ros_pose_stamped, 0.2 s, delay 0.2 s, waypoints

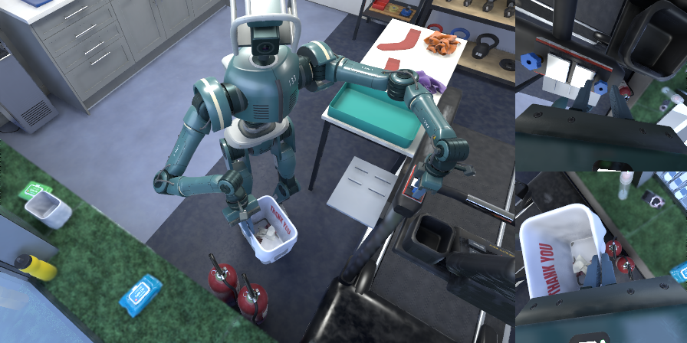R 437 -271 1024, 47 4 -88, 8 -100 0, 5. L 606 253 1140, 0 0 -100, 63 -78 0, 34. Base. Camera 807 -414 1990, -50 24 -83, 46 89 -2
right_pose: {position: {x: 0.4369, y: -0.2707, z: 1.0241}, orientation: {x: -0.969, y: -0.040, z: -0.245, w: 0.010}}
right_gripper: {position: 0.0047}
left_pose: {position: {x: 0.6060, y: 0.2533, z: 1.1400}, orientation: {x: -0.943, y: -0.332, z: 0.002, w: 0.000}}
left_gripper: {position: 0.0336}
base: {forward: 0.0000, left: 0.0000, turn_left: 0.000}

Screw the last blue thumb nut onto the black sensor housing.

right_pose: {position: {x: 0.4371, y: -0.2702, z: 1.0247}, orientation: {x: -0.968, y: -0.039, z: -0.247, w: 0.011}}
right_gripper: {position: 0.0044}
left_pose: {position: {x: 0.6062, y: 0.2531, z: 1.1393}, orientation: {x: -0.685, y: -0.729, z: 0.000, w: 0.002}}
base: {forward: 0.0001, left: -0.0002, turn_left: 0.000}
